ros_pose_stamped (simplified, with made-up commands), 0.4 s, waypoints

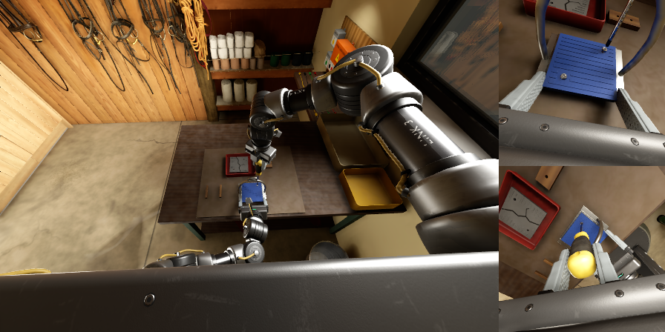R 541 -63 216, 0 0 -100, -62 -78 0, 32. L 458 -33 33, 82 0 -57, 0 -100 1, 101. Base. Head -2 55. Camera 122 -3 819, 57 -2 -82, -4 -100 0
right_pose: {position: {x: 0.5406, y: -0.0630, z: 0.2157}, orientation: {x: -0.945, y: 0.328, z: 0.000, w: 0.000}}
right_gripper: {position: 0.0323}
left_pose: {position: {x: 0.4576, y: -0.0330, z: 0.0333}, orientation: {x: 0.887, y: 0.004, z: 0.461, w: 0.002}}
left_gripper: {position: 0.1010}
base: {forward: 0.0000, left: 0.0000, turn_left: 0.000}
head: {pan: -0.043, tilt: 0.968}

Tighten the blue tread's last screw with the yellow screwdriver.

right_pose: {position: {x: 0.5417, y: -0.0623, z: 0.2158}, orientation: {x: -0.990, y: -0.141, z: 0.000, w: 0.000}}
right_gripper: {position: 0.0005}
left_pose: {position: {x: 0.4578, y: -0.0331, z: 0.0337}, orientation: {x: 0.886, y: 0.004, z: 0.463, w: 0.001}}
left_gripper: {position: 0.0914}
